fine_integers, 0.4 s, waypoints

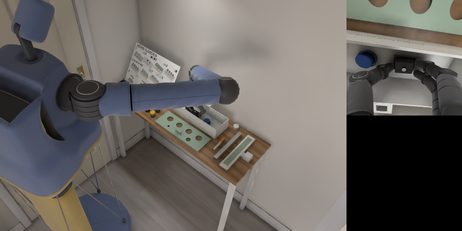R 758 -413 41, 17 -2 -98, 19 98 1, 51, tips 0 -38 177, 15 35 178, -15 35 179. Base. Camera -536 -935 1441, 61 32 -72, 47 -88 0
75764,-41285,4065,2801,29527,-42,5110,0,-3825,17706,1517,3545,17804,-1517,3525,17868,0,0,0

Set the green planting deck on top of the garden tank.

75754,-41314,4914,2796,29526,-55,5438,0,-3907,17710,1517,3639,17804,-1517,3783,17862,-16,26,0
